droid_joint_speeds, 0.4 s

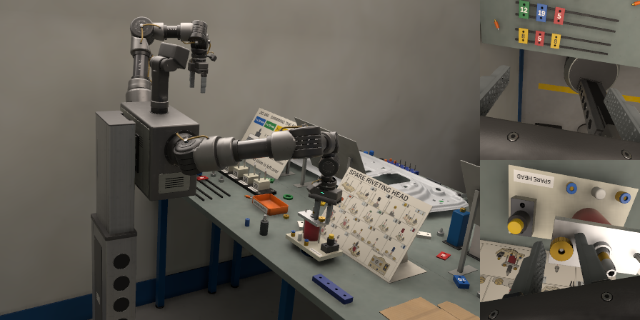R joints 113 44 -122 94 -73 15 111, 544 -387 142, 0 0 -100, -45 89 0, 35. L joints -7 147 25 102 -84 57 123, 389 419 462, 0 0 -100, 0 -100 0, 110. Torso joints 747. Base. Camera -649 -1840 961, 47 82 -32, 88 -47 7

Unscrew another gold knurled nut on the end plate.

[-0.02, 0.00, 0.02, -0.01, -0.01, -0.01, 1.59, 0.84, 0.00, -0.01, 0.00, 0.01, 0.01, -0.01, 0.01, 0.00, 0.003, 0.000, 0.000, 0.000]
